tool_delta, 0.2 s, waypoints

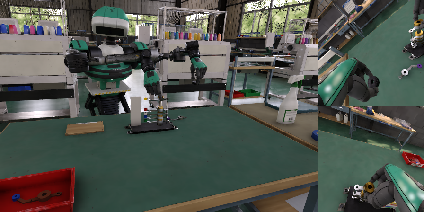R 15 268 954, 32 95 2, 3 1 -100, 14, tips 15 26 124, 15 66 125, 6 45 62, -10 42 56, -22 42 51. L 216 225 1148, -1 100 0, -33 -1 94, 15, tips 15 -26 124, 15 -67 125, 7 -45 63, -10 -43 56, -22 -42 51. Base. Camera 428, 1 31 95, 100 -3 0

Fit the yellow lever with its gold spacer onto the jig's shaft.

R498500505500500500486t501514496i502486496m500500500r500499500l500500500 L500500500500500500485t501486496i502513497m500500500r500500500l500500500 B500500500
